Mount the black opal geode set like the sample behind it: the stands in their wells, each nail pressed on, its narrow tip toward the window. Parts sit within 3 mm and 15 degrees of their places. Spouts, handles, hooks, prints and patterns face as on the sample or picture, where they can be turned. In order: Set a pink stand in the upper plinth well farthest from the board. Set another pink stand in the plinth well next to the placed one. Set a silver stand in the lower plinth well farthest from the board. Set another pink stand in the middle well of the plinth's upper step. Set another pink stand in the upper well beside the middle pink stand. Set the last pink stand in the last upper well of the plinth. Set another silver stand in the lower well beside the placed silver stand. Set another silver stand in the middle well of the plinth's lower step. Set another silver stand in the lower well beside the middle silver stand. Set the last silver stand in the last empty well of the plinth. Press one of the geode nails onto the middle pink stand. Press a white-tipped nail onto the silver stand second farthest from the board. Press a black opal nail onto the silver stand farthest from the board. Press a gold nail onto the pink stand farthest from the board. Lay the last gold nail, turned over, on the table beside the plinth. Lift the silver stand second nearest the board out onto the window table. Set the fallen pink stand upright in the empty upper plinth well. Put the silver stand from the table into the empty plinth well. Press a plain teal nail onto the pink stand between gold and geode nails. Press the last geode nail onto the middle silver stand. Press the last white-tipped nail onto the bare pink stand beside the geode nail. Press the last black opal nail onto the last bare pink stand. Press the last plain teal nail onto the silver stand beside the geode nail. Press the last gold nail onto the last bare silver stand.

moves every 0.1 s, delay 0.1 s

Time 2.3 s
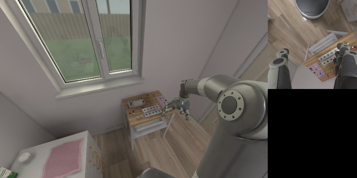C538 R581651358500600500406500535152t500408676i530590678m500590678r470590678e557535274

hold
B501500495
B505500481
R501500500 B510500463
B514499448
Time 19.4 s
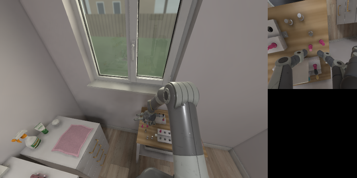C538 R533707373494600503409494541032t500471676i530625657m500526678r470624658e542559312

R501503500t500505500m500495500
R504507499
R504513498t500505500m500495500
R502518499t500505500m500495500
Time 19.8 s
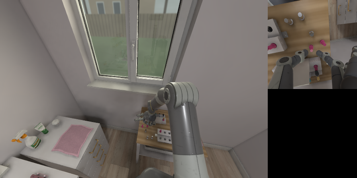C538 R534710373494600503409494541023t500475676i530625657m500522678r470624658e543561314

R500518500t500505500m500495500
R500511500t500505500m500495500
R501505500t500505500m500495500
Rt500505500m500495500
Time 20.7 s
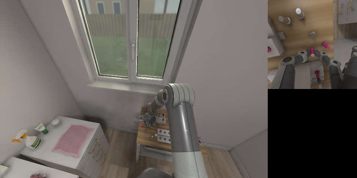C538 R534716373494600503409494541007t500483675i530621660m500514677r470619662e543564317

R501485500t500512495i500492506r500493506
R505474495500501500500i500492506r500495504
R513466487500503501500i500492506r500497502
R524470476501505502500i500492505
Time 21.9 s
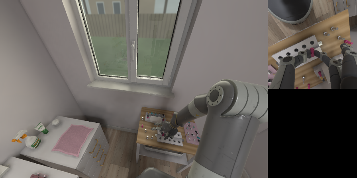C538 R569701341486598512424482562007t500484675i530599675m500514677r470603673e571545290

R515508529
R508508534
R502507522
R500504509
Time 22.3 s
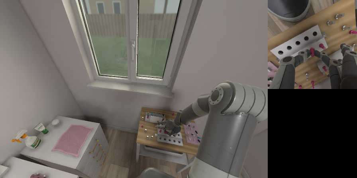C538 R574705352485598512425481564007t500484675i530599675m500514677r470603673e573550297

hold
hold
hold
hold
hold
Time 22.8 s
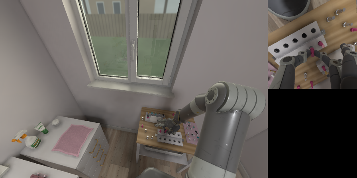C538 R575705353486598513425481564007t500484675i530599675m500514677r470603673e573551298

hold
R500505500
R500509500
R500508500
R500505500
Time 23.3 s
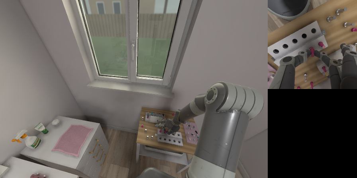C538 R574708353486598512425481564007t500484675i530599675m500514677r470603673e574552299

R501503499
R502502499499500499500
R499504500496500496500
R496506502494500493500
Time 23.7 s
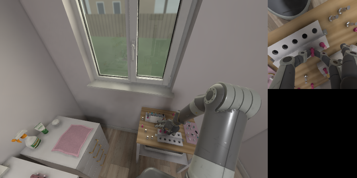C538 R575709353488599510425484564007t500484675i530599675m500514677r470603673e571553302

R497505503
R499501501498500498500
hold
hold
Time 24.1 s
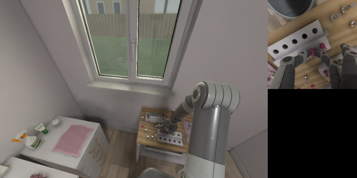C538 R574710354492600506424490565007t500484675i530599675m500514677r470603673e565554305

Rt500509496m500486494r500503498
Rt500503499m500495498r500501499
Rt500499500m500501500r500501500
Rt500498500m500502500
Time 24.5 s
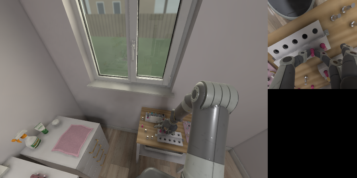C538 R574710353493600506424490565008t500483675i530599675m500514677r470601674e565554305

Rt500497500m500503500
Rt500496500m500503500
Rt500490500i500512492m500510500r500511493
Ri500515491r500513491
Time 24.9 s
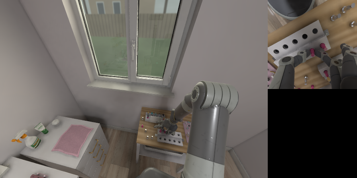C538 R574710353493600506424491565015t500480675i530599675m500518678r470604673e565554305

Rt500492500i500516490r500515489
Rt500494501i500514489r500510492
R500499500i500508493r500509493
R500492500t500496501r500505496
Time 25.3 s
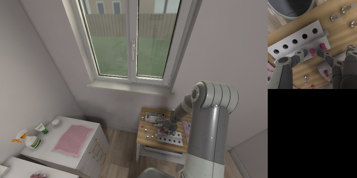C538 R574710353493600506424491565032t500471676i530617663m500526678r470619662e565554305

R499484499t500499500i500507494r500505496
R493478497500501500500t500501500i500508493r500503497
R484479495
R467487490499502499500r500502498
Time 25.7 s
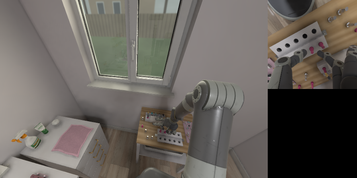C538 R572703353493600506425490565033t500470676i530621661m500526678r470623658e561548299

R453496485499503499500i500505496
R445500482499503498500
R447501482498503498500i500503497
R459507487
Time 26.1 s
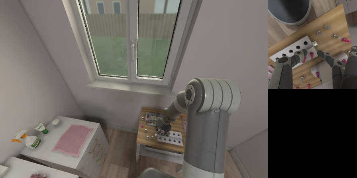C538 R549701345496600505428493569032t500471676i530625657m500526678r470625657e546545296

R474514492499502500500
R488515497
R496511499
hold
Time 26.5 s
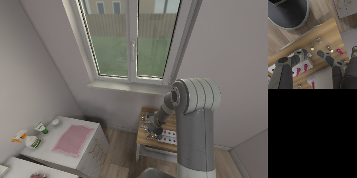C538 R542706343496600504429494571032t500471676i530625657m500526678r470625657e542547299

hold
R500500501
hold
Rt500504500m500497500
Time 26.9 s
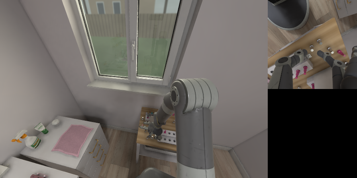C538 R542707343496600504429494570032t500471676i530625657m500526678r470625657e542548300

R501504500t500505500m500496500
R502510501t500505500
R501516501t500505500m500496500
R500519500t500505500m500496500
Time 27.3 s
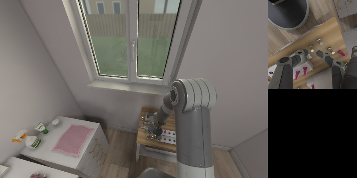C538 R542710343496600504429494570024t500475676i530625657m500523678r470625657e543550303

R500515500t500505500m500496500
R500508500t500505500m500496500
Rt500505500m500496500
Rt500505500m500496500
